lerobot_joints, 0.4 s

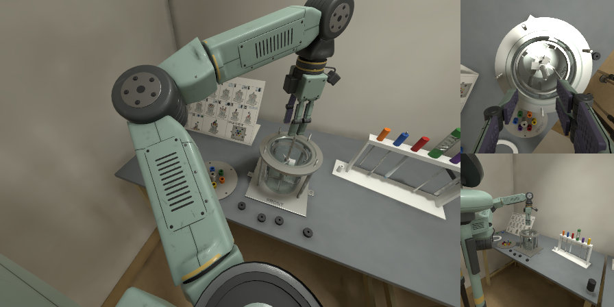R joints -56 116 72 95 61 104 12, 687 16 1063, -1 0 -100, -85 -52 1, 51. Torso joints 619. Base. Head 22 45. Camera 232 30 1351, 66 26 -70, 37 -93 0
{"j1.pos": -56.4, "j2.pos": 116.2, "j3.pos": 71.8, "j4.pos": 95.3, "j5.pos": 61.1, "j6.pos": 104.2, "j7.pos": 11.8, "grip.pos": 43, "t1.pos": 618.7, "forward.pos": 0.0, "left.pos": 0.0, "turn_left.pos": 0.0, "pan.pos": 21.7, "tilt.pos": 44.6}

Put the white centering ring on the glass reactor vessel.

{"j1.pos": -65.9, "j2.pos": 112.1, "j3.pos": 71.2, "j4.pos": 96.2, "j5.pos": 65.0, "j6.pos": 105.4, "j7.pos": 21.3, "grip.pos": 36, "t1.pos": 618.7, "forward.pos": -0.2, "left.pos": -0.1, "turn_left.pos": 0.0, "pan.pos": 21.7, "tilt.pos": 44.6}
